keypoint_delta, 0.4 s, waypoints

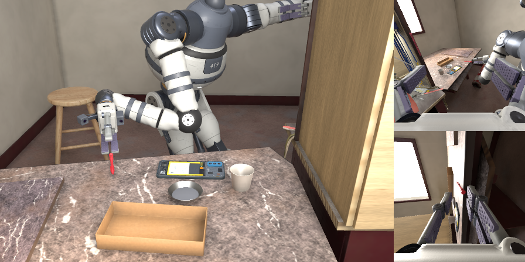R -233 439 878, 23 18 -95, -4 98 18, 30. L 312 133 1180, -75 7 -66, -65 16 75, 120. Camera 461, 0 42 91, 100 -1 0

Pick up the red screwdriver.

R501515499500488501500489496 L500500500
